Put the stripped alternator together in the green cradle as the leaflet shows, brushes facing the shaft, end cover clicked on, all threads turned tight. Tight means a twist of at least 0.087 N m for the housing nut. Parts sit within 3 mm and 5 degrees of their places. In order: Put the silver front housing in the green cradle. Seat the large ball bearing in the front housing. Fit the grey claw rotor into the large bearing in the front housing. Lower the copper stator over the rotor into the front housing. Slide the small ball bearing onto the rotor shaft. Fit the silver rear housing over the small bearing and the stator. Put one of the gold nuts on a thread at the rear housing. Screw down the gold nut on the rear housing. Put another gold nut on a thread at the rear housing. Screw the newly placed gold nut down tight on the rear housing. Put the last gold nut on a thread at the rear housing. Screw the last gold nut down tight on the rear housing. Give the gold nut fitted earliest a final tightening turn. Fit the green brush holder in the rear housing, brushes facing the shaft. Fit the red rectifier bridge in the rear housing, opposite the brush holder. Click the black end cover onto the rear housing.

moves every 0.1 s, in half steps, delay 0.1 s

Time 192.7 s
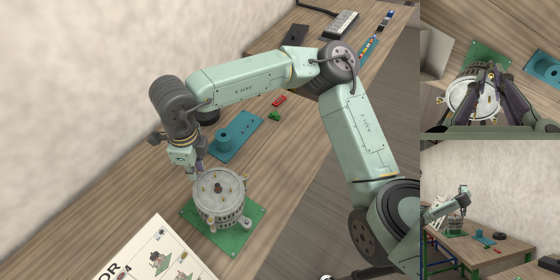C553 R478631327499600500519500598016e560587363

R500494503500382500500
R501496502501378502500
R501500502501380502500e486528508
R500502500502380499500e491518504
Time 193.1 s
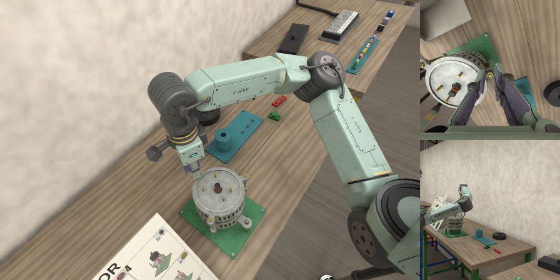C553 R478630328499600499446500584016e556596366

R502504499502380499500e497500500
R500504500500378500500e500500500
R501506502501378502500e503500500
R501508502501388502500e501504502
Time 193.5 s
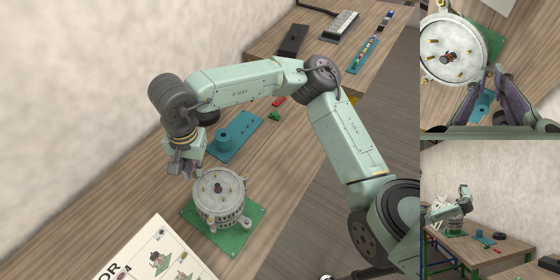C553 R478630328499600500403500523016e555597367

R501504502502428499500e503500500
R501502502502470499500
hold
hold
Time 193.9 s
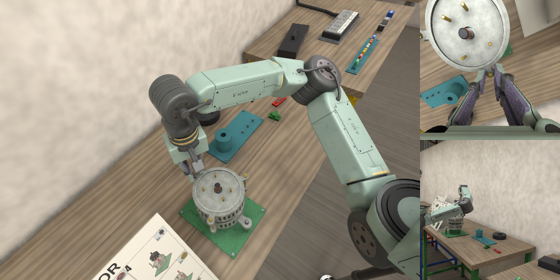C553 R479631328500600500409500459016e555598367

R501502502500500500484
R501502502500508500500
R501502502500550500500
R500502500500594500500
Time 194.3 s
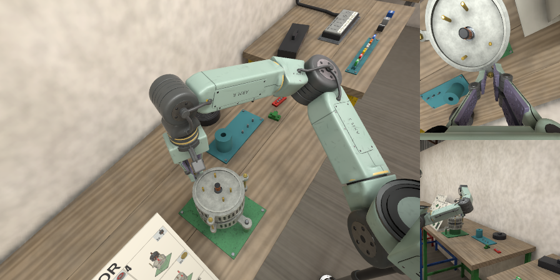C553 R479631328500600500407500463010e556598367

R500502500500618500500
R499502498500622500500e516466488
R499502498500622500500e510478493
R499500498498622501500e502496499
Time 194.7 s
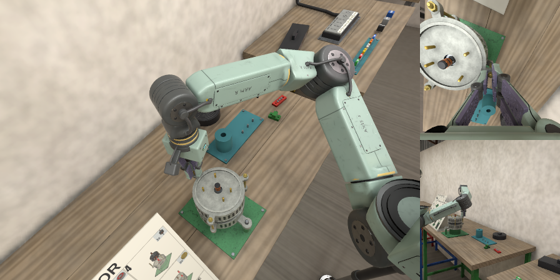C553 R479631328500600500410500545007e559590364

R499500498498620501500e500504503
R497500500500620500500e500500500
R497500500500620500500e500500500
R497500500500614500510e502496499
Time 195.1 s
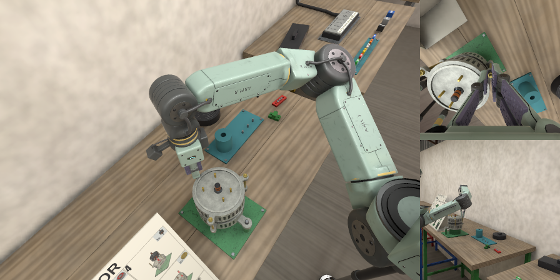C553 R479631328500600499477501597006e559589364

R497500500500572500500
R500500500501520502500
R501498502501456502500
R501494502500408500500
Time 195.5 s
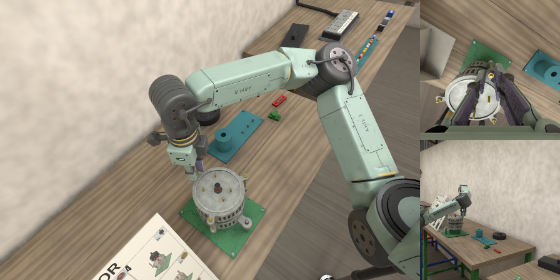C553 R478631327499600500515500599016e559588364

R500494500500382500500
R501498502502378499500
R501500502503376500500e489524506
R500502500500380500500e497508502
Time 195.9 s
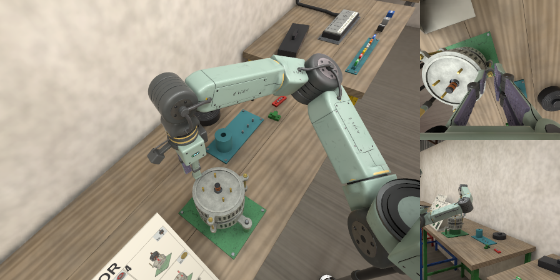C553 R478630328500600500437500578016e556597366

R500502500500378500500e500500500
R500504500500376500500e503498500
R501506502503380500500e501504502
R502508503503388500484e504496499
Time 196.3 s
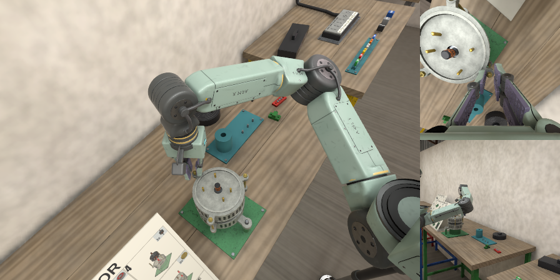C553 R478630328499600499400499501016e555597367

R501504502500426500500e508488497
R501502502500480500500
R500502500500544500500
R500502500500594500500
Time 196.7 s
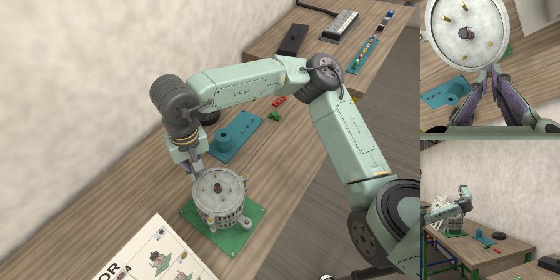C553 R479631328499600500407499464008e556596366

R500502500500618500500
R499502498500622500500e511476492
R499502498500620500500e500494497
R499502498498622501500e500498500
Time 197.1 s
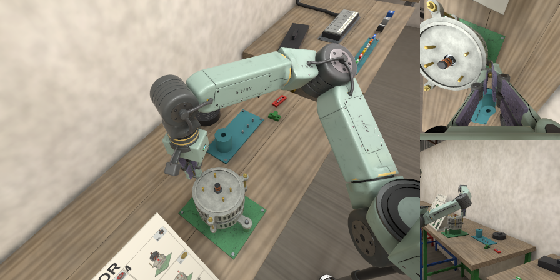C553 R479631328500600500410500544007e559589364

R499500498498622501500e497506502
R497500500500620500500e497502500
R497500500500620500500e499498498
R497500500500616500510e495508504
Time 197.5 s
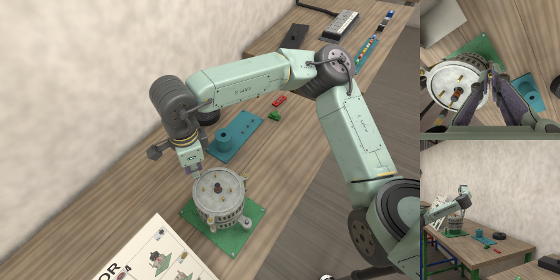C553 R479631327500600500477500597006e559590364

R497500500500572500500e495514506
R500500500500520500500
R500498500500456500500
R501494502501406502500
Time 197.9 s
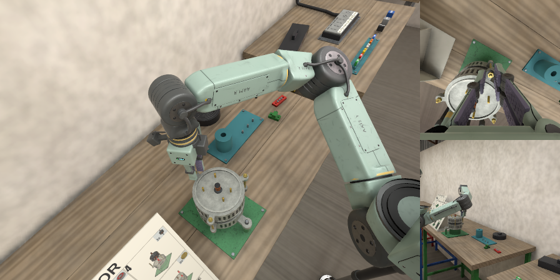C553 R478631327500600500515500599016e558591365

R500494503501382502500
R501498502500378500500e492520506
R500500500500378500500e494512502
R501500502502378499500e500500500
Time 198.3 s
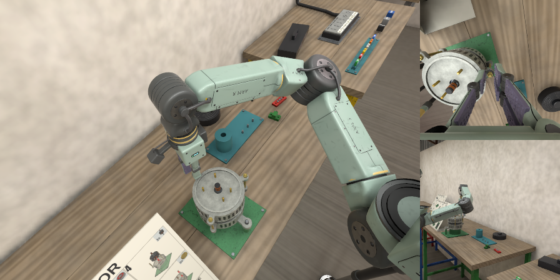C553 R478630328499600499437500578016e555597367

R500502500503378500500e500500500
R500504500501378502500e501502502
R501506502500378500500e506498501
R501508502502388499500e501502502
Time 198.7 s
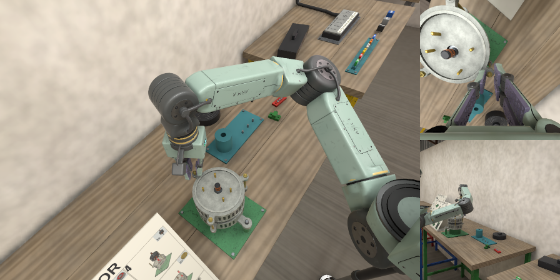C553 R478630328499600500400499501016e555598367

R500504500500426500500e496506501
R500502500500470500500
hold
hold
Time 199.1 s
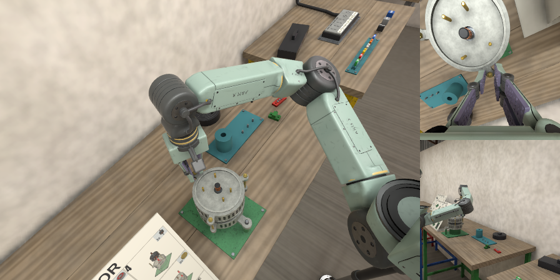C553 R479631328500600500409499458016e555598367

R501502502500502500484
R501502502500508500500
R500502500500548500500
R500502500500594500500
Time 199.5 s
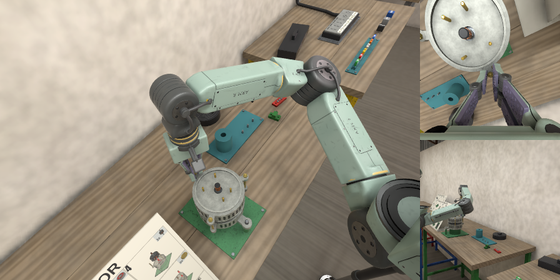C553 R479631328500600500407499463008e555598367

R500502500500620500500
R500502500500622500500e519460486
R499500498500622500500e508478491
R499500498500622500500e500494497
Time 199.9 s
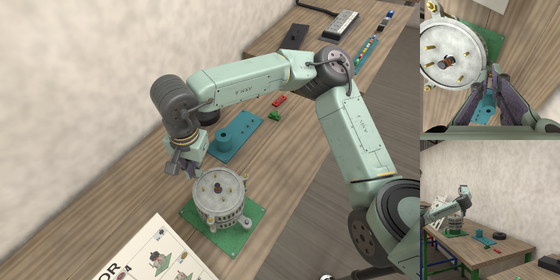C553 R479631328500600500410500545007e559591364

R499500498500622500500e500492497
R497500500500622500500e500498500
R497500500500620500500e498504501
R497500500500616500510e498504501
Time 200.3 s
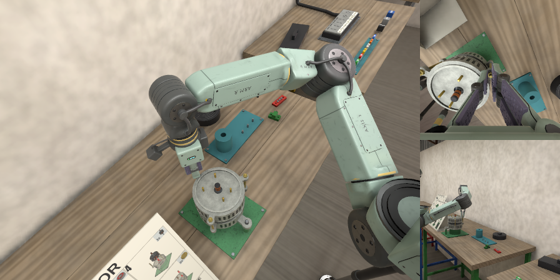C553 R479631328500600500476500597006e559589364

R498500501501574502500
R500500500501522502500
R500498500500456500500
R500494500500406500500
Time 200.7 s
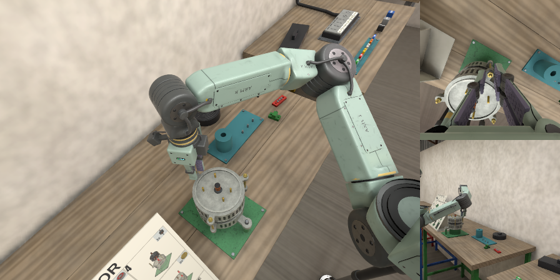C553 R478631328499600500516500599016e559589364

R501494502500382500500
R501498502500378500500
R501500502500378500500e489522506
R500502500502378499500e502496499
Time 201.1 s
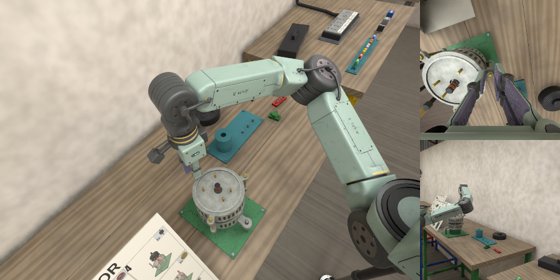C553 R478630328500600499437500578016e555598367

R501502502503378500500e503498500
R500504500501378502500e503498500
R501506502500376500500e502506503
R501508502502386499500e504496499
